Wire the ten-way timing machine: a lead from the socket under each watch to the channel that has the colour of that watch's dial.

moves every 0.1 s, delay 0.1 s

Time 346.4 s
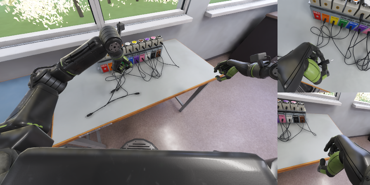C555 R606591342460590517520491598013t517527606i517566608m506544574r490540566l478540559e635549235 L486591357562577515576445465002t519466606i519444607m506455562r490457556l478458551e413569308 E501556

L461501525498482495500
L461508524499481497500
L460516522500480498500e488503492
L461524519500481500500
L462530517500481503500
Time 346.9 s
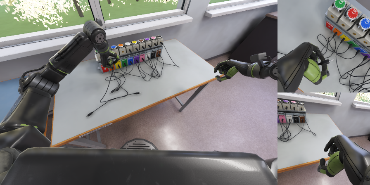C555 R606591342460590517520491598013t517527606i517566608m506544574r490540566l478540559e635549235 L466593372561572534577437494002t519466606i519444607m506455562r490457556l478458551e406570304 E501556

L466537515499481505500
L470541512499482506500i501507496
L474545509499484506500t499496497i501509495
L477546508498485506500t499494496i501510494
L481542509498488506500t500492495i502512493
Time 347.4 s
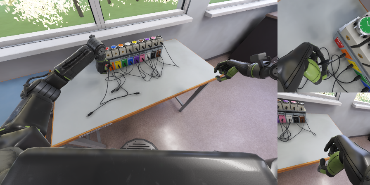C555 R606591342460590517520491598013t517527606i517566608m506544574r490540566l478540559e635549235 L448614381541577550580443521002t518466606i519444607m506455562r490457556l478458551e406577301 E501556

L485534509499491505500t500490494i503513492
L489522508499494503500t500489493i503514491
L493513506
L497505503500499500500t500487493i503516491
Lt500492496i502512495
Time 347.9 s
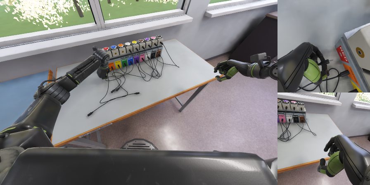C555 R606591342460590517520491598013t517527606i517566608m506544574r490540566l478540559e635549235 L441631386528581552579450535002t518466606i519444607m506455562r490457556l478458551e412582303 E501556

Lt499495497i501510496
Lr500499500
L498499499t500494496
L497498501499498500500
L495498504498496499500
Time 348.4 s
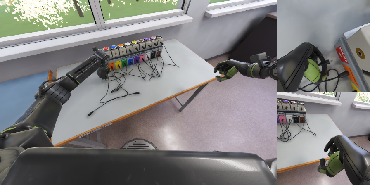C555 R606591342460590517520491598013t517527606i517566608m506544574r490540566l478540559e635549235 L441631386528580553579450535002t518466607i519445608m506455562r490457556l478458551e412582303 E501556

L494498508498495499500
L493498509497495499500
L494498508
L495499506499498499500
L495499505
